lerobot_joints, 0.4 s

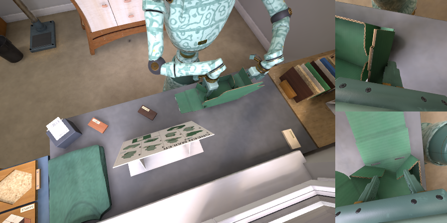R joints 45 20 -63 101 89 -126 25, 397 -71 79, 2 0 -100, -100 9 -2, 61. L joints 43 43 -57 99 93 -95 68, 427 199 62, -2 -24 -97, 7 97 -24, 0. Torso joints 392. Base. Camera 739 -452 872, -34 14 -93, 36 93 0
{"right_j1.pos": 45.2, "right_j2.pos": 19.7, "right_j3.pos": -63.4, "right_j4.pos": 100.8, "right_j5.pos": 88.7, "right_j6.pos": -126.0, "right_j7.pos": 24.8, "right_grip.pos": 55, "left_j1.pos": 42.6, "left_j2.pos": 43.0, "left_j3.pos": -57.1, "left_j4.pos": 98.6, "left_j5.pos": 93.5, "left_j6.pos": -94.8, "left_j7.pos": 68.3, "left_grip.pos": 0, "t1.pos": 392.0, "forward.pos": 0.0, "left.pos": 0.0, "turn_left.pos": 0.0}

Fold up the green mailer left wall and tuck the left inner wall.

{"right_j1.pos": 44.2, "right_j2.pos": 19.6, "right_j3.pos": -63.2, "right_j4.pos": 99.5, "right_j5.pos": 86.7, "right_j6.pos": -124.5, "right_j7.pos": 23.1, "right_grip.pos": 56, "left_j1.pos": 36.6, "left_j2.pos": 42.0, "left_j3.pos": -49.9, "left_j4.pos": 94.3, "left_j5.pos": 103.6, "left_j6.pos": -82.7, "left_j7.pos": 51.5, "left_grip.pos": 0, "t1.pos": 391.3, "forward.pos": 0.1, "left.pos": 0.2, "turn_left.pos": 0.0}
